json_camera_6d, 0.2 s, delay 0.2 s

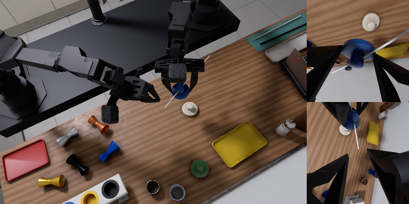R -2 -7 698, 69 36 63, 65 9 -76, 36. L 89 -41 770, 10 77 62, 99 0 -16, 59. Camera 826, -7 -46 -88
{"right": {"position": [-0.002, -0.007, 0.698], "rotation": [0.325, -0.931, 0.169, 0.645, 0.087, -0.759], "gripper": 0.036}, "left": {"position": [0.089, -0.041, 0.770], "rotation": [0.129, -0.632, 0.764, 0.986, 0.003, -0.165], "gripper": 0.059}}

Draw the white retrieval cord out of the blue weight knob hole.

{"right": {"position": [0.010, 0.005, 0.711], "rotation": [0.348, -0.926, 0.147, 0.629, 0.114, -0.769], "gripper": 0.033}, "left": {"position": [0.089, -0.041, 0.769], "rotation": [0.129, -0.631, 0.765, 0.986, 0.003, -0.164], "gripper": 0.055}}
